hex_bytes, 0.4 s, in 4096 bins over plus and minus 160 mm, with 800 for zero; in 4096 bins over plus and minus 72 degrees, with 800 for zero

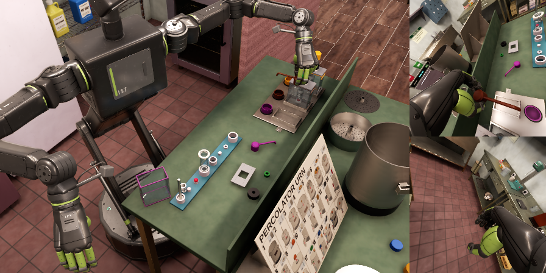R -279 802 385, 0 100 -1, 30 -1 -95, 50, tips 15 14 124, 21 79 125, 4 80 125, -12 80 122, -27 82 109. L 352 844 1099, 1 100 -2, -11 2 99, 22, tips 14 -27 124, 24 -64 126, 7 -64 125, -10 -43 56, -22 -42 51. Base. Camera 1066, -1 73 69, 100 1 0

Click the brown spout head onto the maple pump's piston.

8047FC7FD80080080079180080080080080080080080080080080080080080080059DB486F47FB80180FEF681D7C37E77F78267F57F981F7F8800800800800800800800800800
